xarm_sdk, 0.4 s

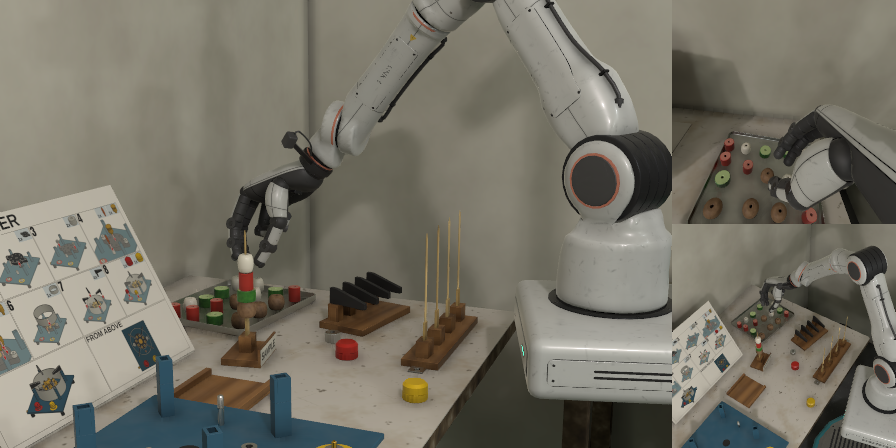R 648 -333 107, 22 28 -93, 80 -60 1, 29, tips 22 41 177, 34 91 177, 9 91 178, -14 57 94, -30 56 85. Base. Camera 282 1293 522, 13 -97 -21, -99 -13 0
arm.set_servo_cartesian([647.6, -333.0, 107.5, 179.5, -20.9, 53.2])
arm.set_gripper_position(179)
arm.move_thumb(21.9, 41.2, 176.6)
arm.move_index(33.8, 91.2, 177.4)
arm.move_middle(9.0, 91.1, 177.9)
arm.move_ring(-14.1, 56.6, 93.9)
arm.move_little(-30.4, 55.8, 84.6)
base.move(0.0, 0.0, 0.0)

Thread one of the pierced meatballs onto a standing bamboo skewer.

arm.set_servo_cartesian([671.4, -323.4, 62.8, 179.8, -19.3, 60.0])
arm.set_gripper_position(181)
arm.move_thumb(21.8, 41.3, 176.8)
arm.move_index(33.8, 91.3, 178.4)
arm.move_middle(9.0, 92.0, 178.3)
arm.move_ring(-14.1, 57.6, 93.9)
arm.move_little(-30.1, 55.3, 85.5)
base.move(0.0, 0.3, 0.0)
